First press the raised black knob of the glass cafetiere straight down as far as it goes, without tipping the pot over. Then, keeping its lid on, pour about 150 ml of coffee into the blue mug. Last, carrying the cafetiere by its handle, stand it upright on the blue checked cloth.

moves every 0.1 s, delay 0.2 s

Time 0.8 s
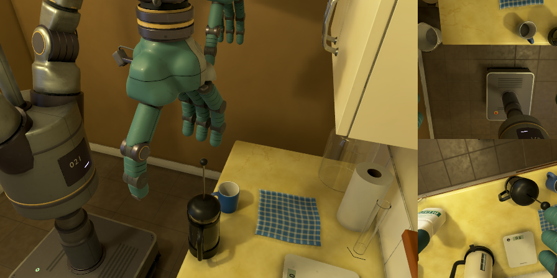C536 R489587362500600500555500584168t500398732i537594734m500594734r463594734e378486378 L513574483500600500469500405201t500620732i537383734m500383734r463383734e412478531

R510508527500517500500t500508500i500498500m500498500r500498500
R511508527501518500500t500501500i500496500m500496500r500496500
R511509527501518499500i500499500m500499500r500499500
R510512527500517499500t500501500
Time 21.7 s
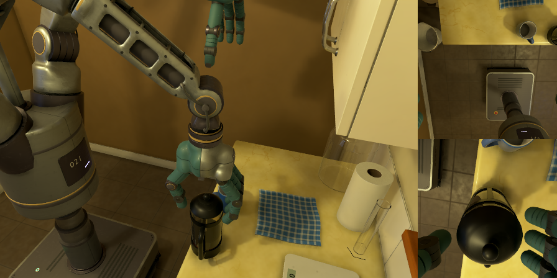C536 R503658391500600500599500486110t500431732i537567734m500569735r463566734e413504394 L513574484500600500469500405201t500620732i537383734m500383734r463383734e411478531

Rt500503500i500497500m500498500r500497500
R499498500t500505500i500495500m500495500r500495500
Ri500495500r500495500
R499498500t500505500i500495500m500495500r500495500
R499498500t500505500i500495500m500499500r500495500
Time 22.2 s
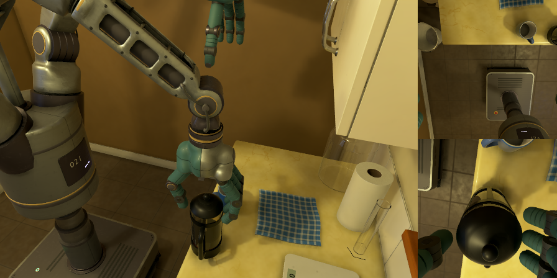C536 R503658391500600500599500486102t500434732i537563734m500564735r463563734e413504394 L513574484500600500469500405201t500620732i537383734m500383734r463383734e411478531

Rt500505500i500495500m500501500r500495500
Rt500505500i500495500m500501500r500495500
Rt500505500i500495500r500495500
Rt500500499i500495500r500495500
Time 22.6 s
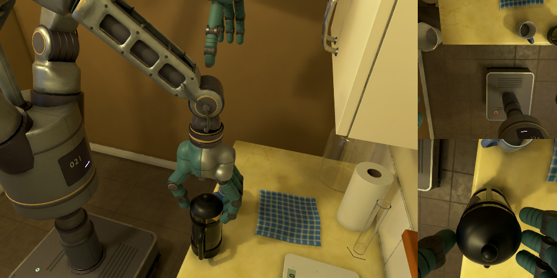C536 R503658391500600500599500486096t500439732i537558734m500563735r463557734e413505394 L513574484500600500469500405201t500620732i537383734m500383734r463383734e411478531

Rt500499500i500495500r500495500
Ri500495500r500495500
Ri500495500r500495500
Ri500500501r500495500
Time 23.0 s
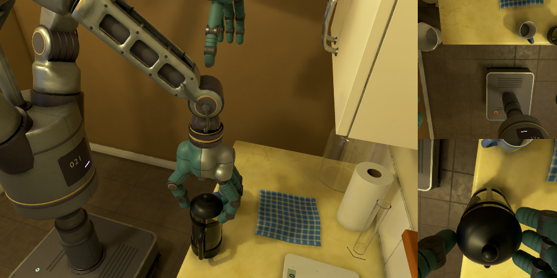C536 R503658391500600500599500486096t500439732i537553734m500563735r463552734e413505394 L513574484500600500469500405201t500620732i537383734m500383734r463383734e411478531

Ri500501500r500495500
Ri500499500r500501500
Rt500505499i500496499m500498499r500498499
Rt500509499i500494499m500495500r500496499
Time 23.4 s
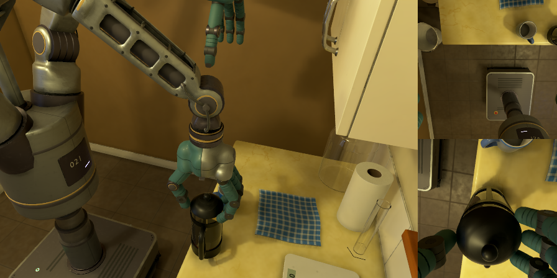C536 R503658391500600500599500486097t500439732i537552735m500563735r463548735e413505394 L513574484500600500469500405201t500620732i537383734m500383734r463383734e411478531

Rt500512498i500493499m500494500r500494499
Ri500493499m500494500
Rt500511498i500491498m500493499r500493499
Ri500491499
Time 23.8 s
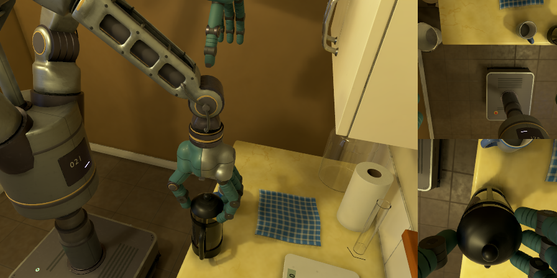C536 R503658391500600500599500486093t500441732i537551735m500562735r463548734e413505394 L513574484500600500469500405201t500620732i537383734m500383734r463383734e411478531

R499498500
Ri500492499
hold
hold
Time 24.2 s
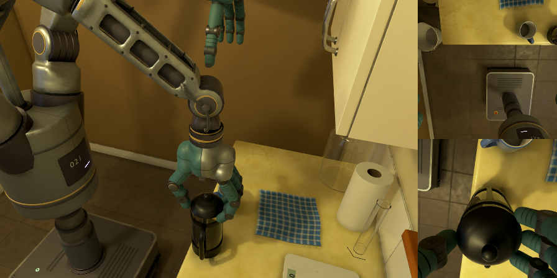C536 R504658392500600500599500486092t500441731i537551735m500562734r463547734e413504394 L513574484500600500469500405201t500620732i537383734m500383734r463383734e411478531

hold
hold
hold
hold
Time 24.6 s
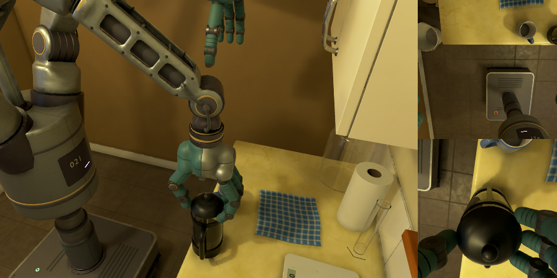C536 R504658392500600500599500486092t500441731i537551735m500562734r463547734e413505394 L513574484500600500469500405201t500620732i537383734m500383734r463383734e411478531

hold
R498497500
R498496500
R498495500
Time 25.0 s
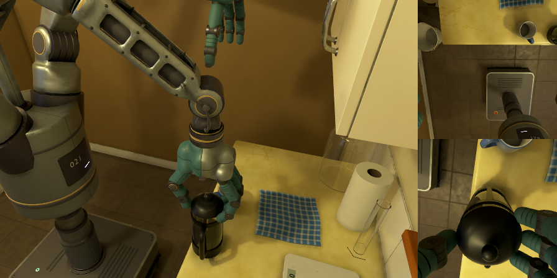C536 R504658392500600500599500486092t500441731i537551735m500562734r463547734e413505394 L513574484500600500469500405201t500620732i537383734m500383734r463383734e411478531

hold
hold
R500494500
hold
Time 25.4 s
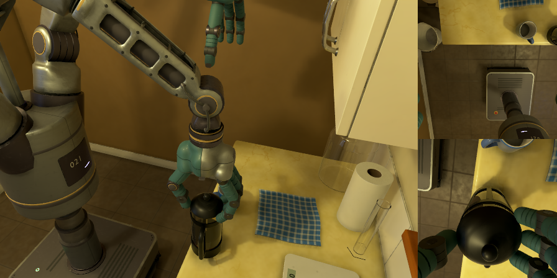C536 R503658392500600500599500486092t500441731i537551735m500562734r463547734e413504394 L513574484500600500469500405201t500620732i537383734m500383734r463383734e411478531

hold
hold
Rt500514498i500491498m500492499r500493499 L498502498499502499500t500497500i500503500m500503500r500503500
R498496499t500518497i500489498m500490499r500490498 L499506495498504498500t500491500i500509500m500509500r500509500
